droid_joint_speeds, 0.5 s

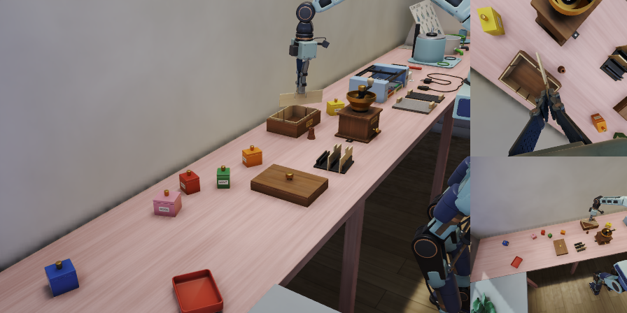R joints 2 51 20 70 -17 59 -34, 645 114 955, 2 3 -100, -80 60 0, 3. Torso joints 400. Base. Camera -99 1704 1504, 50 -75 -43, -84 -54 -3

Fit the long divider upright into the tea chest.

[0.14, 0.20, 0.14, -0.28, -0.12, 0.13, -0.80, 1.00, 0.000, 0.000, 0.000, 0.000]
